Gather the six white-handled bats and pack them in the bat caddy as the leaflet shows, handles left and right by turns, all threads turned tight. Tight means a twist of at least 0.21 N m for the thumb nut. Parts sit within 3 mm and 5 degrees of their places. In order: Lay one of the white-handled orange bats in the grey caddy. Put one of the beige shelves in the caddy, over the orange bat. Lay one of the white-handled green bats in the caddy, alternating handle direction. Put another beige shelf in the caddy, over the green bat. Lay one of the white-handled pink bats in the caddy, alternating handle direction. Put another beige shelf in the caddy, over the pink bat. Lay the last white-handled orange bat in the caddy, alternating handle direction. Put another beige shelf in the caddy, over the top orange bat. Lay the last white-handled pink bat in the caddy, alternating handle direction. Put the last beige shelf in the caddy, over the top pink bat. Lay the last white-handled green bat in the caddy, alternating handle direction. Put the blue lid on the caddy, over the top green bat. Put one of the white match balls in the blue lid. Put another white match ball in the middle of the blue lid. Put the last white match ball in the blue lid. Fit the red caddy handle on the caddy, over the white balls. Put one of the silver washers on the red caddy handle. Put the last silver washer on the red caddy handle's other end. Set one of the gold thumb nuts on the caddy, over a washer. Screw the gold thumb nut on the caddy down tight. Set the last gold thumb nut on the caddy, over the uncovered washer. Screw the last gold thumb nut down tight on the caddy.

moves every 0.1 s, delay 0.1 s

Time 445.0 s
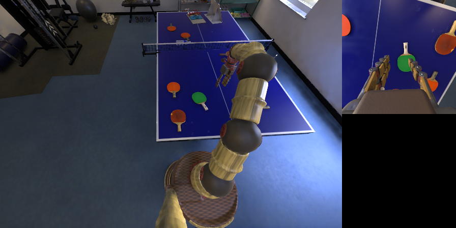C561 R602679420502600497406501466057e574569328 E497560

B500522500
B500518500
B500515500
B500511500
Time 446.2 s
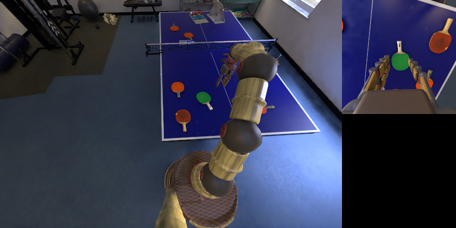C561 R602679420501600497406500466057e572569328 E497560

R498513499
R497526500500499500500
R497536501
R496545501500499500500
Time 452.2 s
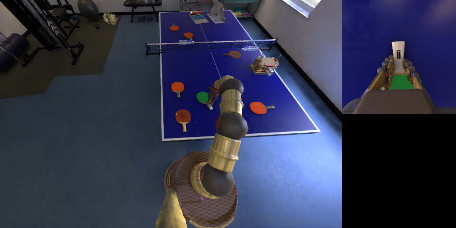C561 R600755421501600497407500463029e577615347 E497560

R500479499
R499474500
R499469499
R499463499
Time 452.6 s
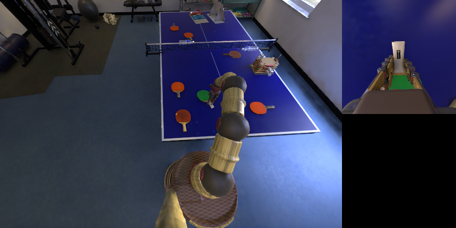C561 R600746421501600497407500463029e576609346 E497560

R499458499
R499453499
R499449499
R499445499
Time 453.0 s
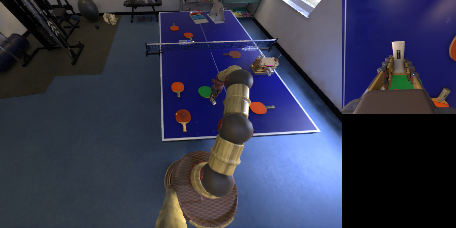C561 R600728421501600497407500463029e575597342 E497560

R499444499
R499444499
R499446499500499500500
R499451499
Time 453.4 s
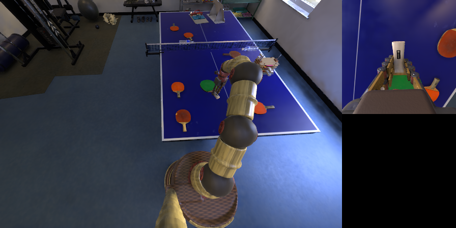C561 R600705421501600498407500463029e573583336 E497560

R498456499500498500500
R496464497500495501500
R494470496500492501500
R493476495501489500500
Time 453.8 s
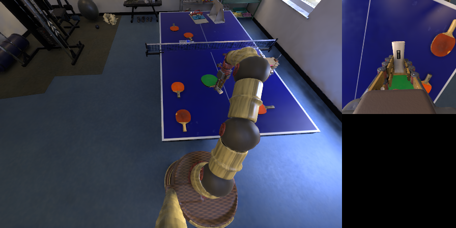C561 R599689421501600497409500458029e571574331 E497560

R491482495501487500500
R489489493500484500500
R488493492500481500500
R486496491501479500500
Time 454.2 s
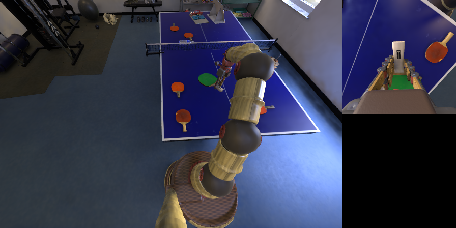C561 R596683419502600498421500439029e569569328 E497560

R485496491501477500500
R483496489500474501500
R482496489500472501500
R481497488500471501500
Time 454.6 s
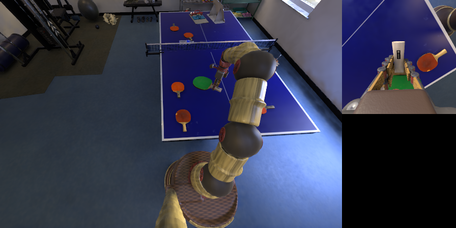C561 R589682415502600499449500414029e566565324 E497560

R481497488500471500500
R481497489501471500500
R482496488500471501500
R482496488500471501500
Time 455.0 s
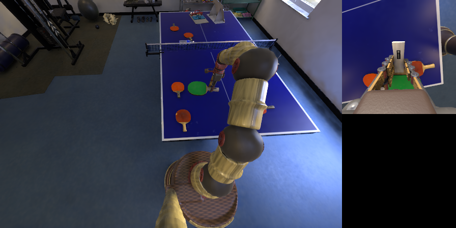C561 R581682411503600500491500400029e562561320 E497560

R482497489500471501500
R481498488500470501500
R482497488500470501500
R482496488500471501500
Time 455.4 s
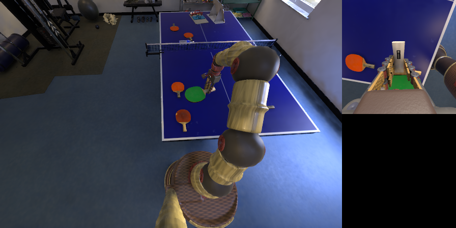C561 R574681406502600501536500407029e558557316 E497560

R482496488500471501500
R482496489499471501500
R482497488499471500500
R482497489500470500500
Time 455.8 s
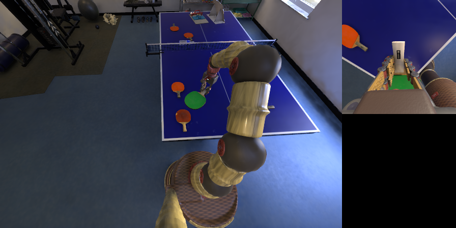C561 R566681402501600501572500431029e555554313 E497560

R482497488499470501500
R482496488499471501500
R482497488499471501500
R482497489499471501500
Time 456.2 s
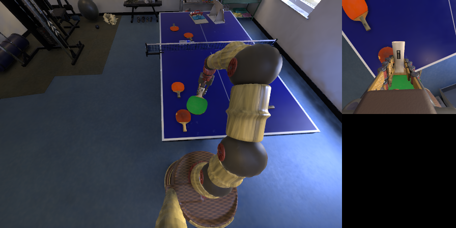C561 R558680397501600501595500470029e552552309 E497560

R482497489499471501500
R483497488500471500500
R483497488500470500500
R483496488499470500500
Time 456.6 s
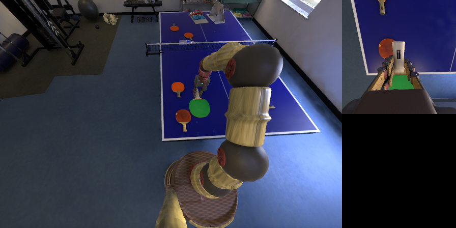C561 R550680393500600502599500514029e549549305 E497560

R483497488499471501500
R483497488499471501500
R483497489499471500500
R483497489499471500500
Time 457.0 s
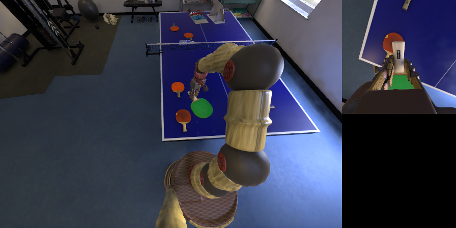C560 R543679388499600501583500556029e546548302 E497560

R483497488499471500500
R483496488499471500500
R484496489499472500500
R486498490499475500500
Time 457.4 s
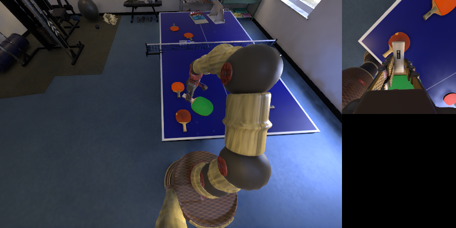C560 R535678384499600500551501586029e543546299 E497560

R488498491500478500500
R489497492500480500500
R490496492500482499500
R492497493500484499500
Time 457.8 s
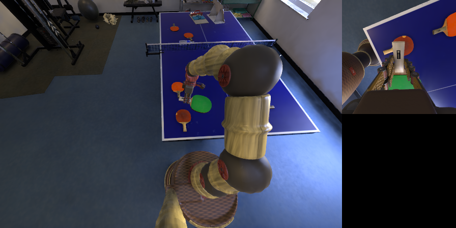C560 R529678380500600500520500598029e541545297 E497560

R493498494500486500500
R494498495499489500500
R496498496500492500500
R498498497500494500500
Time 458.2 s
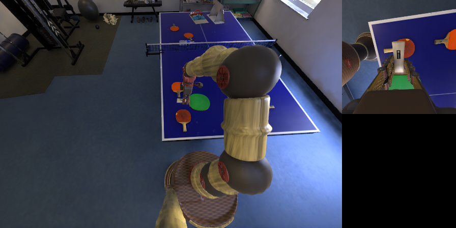C560 R526678378500600499501501600029e540545296 E497560

R499497497500496500500
R500497498500498499500
hold
hold
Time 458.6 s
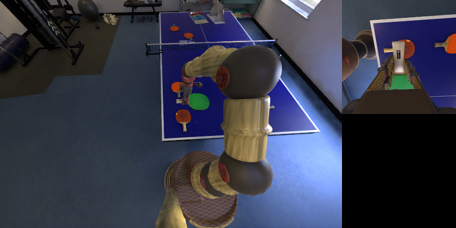C560 R525678378500600499495501600029e539545295 E497560

hold
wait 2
R503498498
hold
R503498499
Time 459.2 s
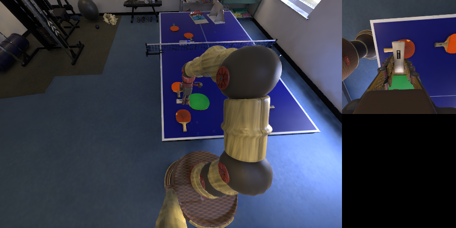C560 R525678378500600499495501600029e539544295 E497560

hold
hold
hold
B500498500
B500495500
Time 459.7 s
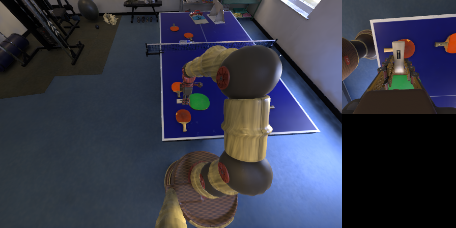C560 R526678378500600499495501600029e540545295 E497560

B500490500
B500485500
B501480500
B501476500
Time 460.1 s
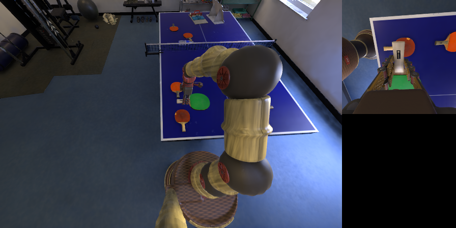C560 R526678378501600499495501600029e541544295 E497560

B501472500
B501467501
B501463501
B501459500
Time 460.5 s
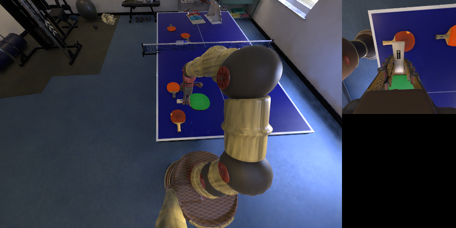C560 R526678378501600499495501600029e540544295 E497560

B501455500
B501451500
B501448500
B501445501
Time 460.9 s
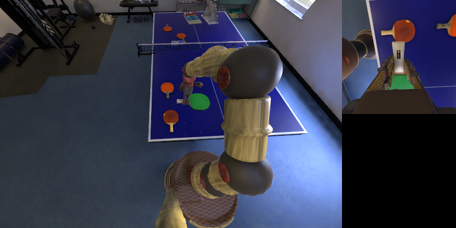C560 R526678378500600499495501600029e540544295 E497560

B502441501
B502438500
B501436500
B501434501
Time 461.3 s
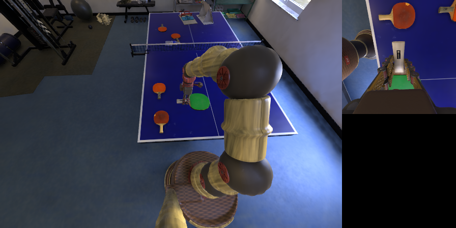C560 R526678378501600499495501600029e540544295 E497560

B502431501
B502429500
B502428500
B502427501
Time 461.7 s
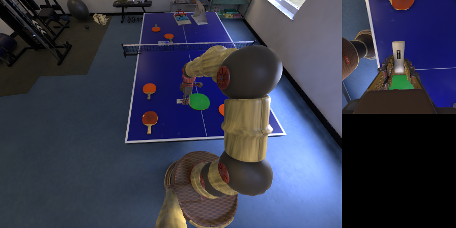C560 R526678378501600499495501600029e540544295 E497560

B502425501
B502424501
B502424500
B502424500
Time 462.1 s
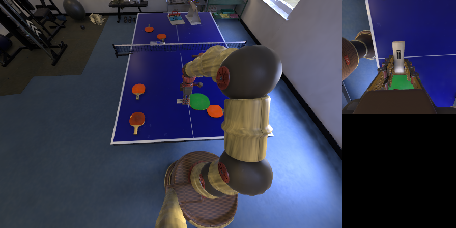C560 R526678378500600499495501600029e540544295 E497560

B502424501
B502425501
B502426501
B502426500
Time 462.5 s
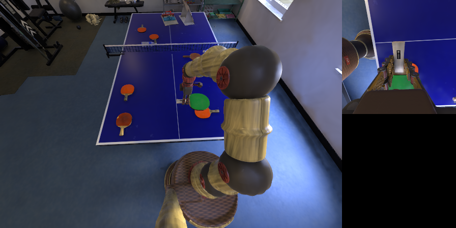C560 R526678378500600499495501600029e539545295 E497560

B501427500
B501429501
B502431501
B502433500
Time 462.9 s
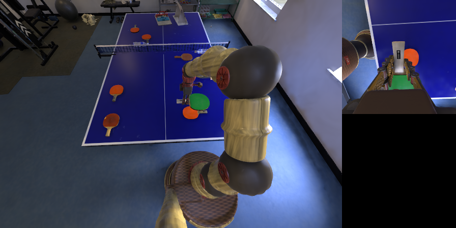C560 R525678378500600499495501600029e539545295 E497560

B502436500
B502439501
B501441501
B501444501
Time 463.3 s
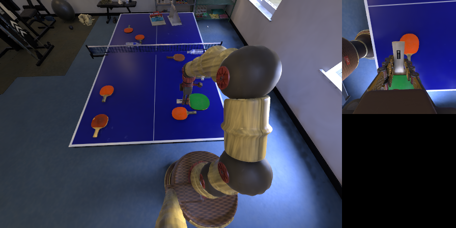C560 R525678378500600499495501600029e539545295 E497560

B501447500
B501451500
B501455500
B501458501
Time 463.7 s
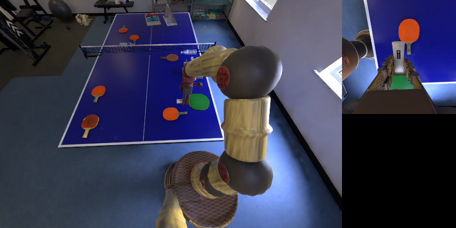C560 R525678378500600499495501600029e539545295 E497560

B501462501
B501467500
B501471500
B501475500
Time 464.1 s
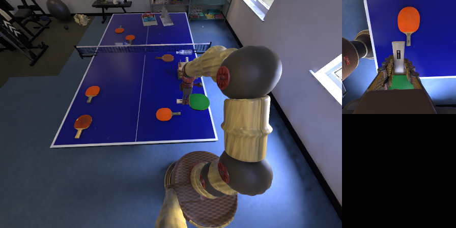C560 R525678378500600499495501600029e539545295 E497560

B501480500
B500485500
B500489500
B500493500
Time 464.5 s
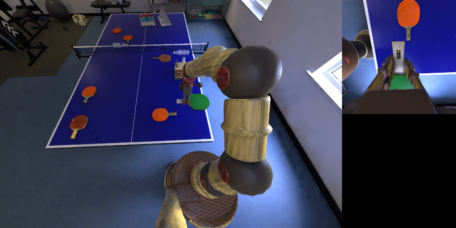C561 R525678378500600499495501600029e539545295 E497560

B500497501
B499496505
B498492511
B497487518
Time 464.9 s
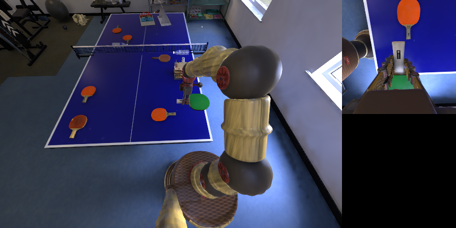C560 R526678378500600499495501600029e540544295 E497560

B496481525
B495475531
B494471537
B493466544
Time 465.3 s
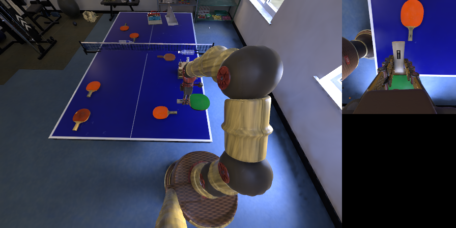C560 R527678378500600499495501600029e541544295 E497560

B492461550
B491457555
B491453559
B491450564
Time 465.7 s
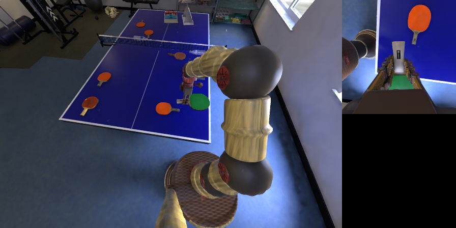C560 R526678378501600499495501600029e540544295 E497560

B490446568
B490443572
B490440575
B489438578
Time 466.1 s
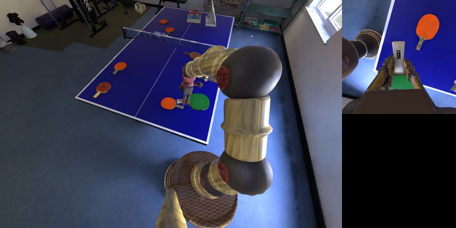C560 R526678378501600499495501600029e540545296 E497560

B489437580
B489435582
B489434584
B489433584
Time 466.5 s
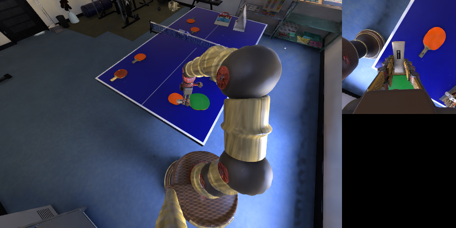C560 R526678378501600499495501600029e540545296 E497560

B489433584
B489434583
B489435582
B490436581
